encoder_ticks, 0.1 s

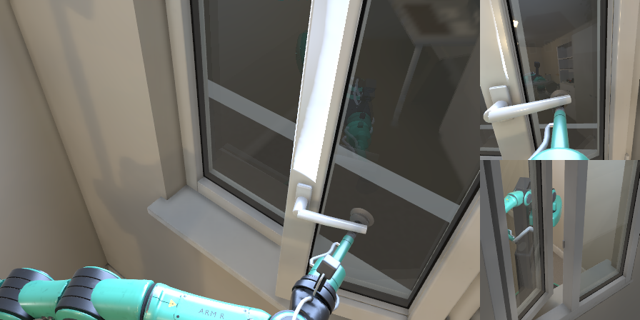R joints 109 64 -11 39 -89 -69 89, 74 -752 1483, 77 -64 1, -64 -77 -1, 40. Torso joints 877. Camera -401 -476 2130, 70 -7 -71, -10 -99 1
3286,2773,1923,2489,1039,1264,3057,40,877

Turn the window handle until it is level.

3288,2760,1911,2481,1020,1260,3080,40,878
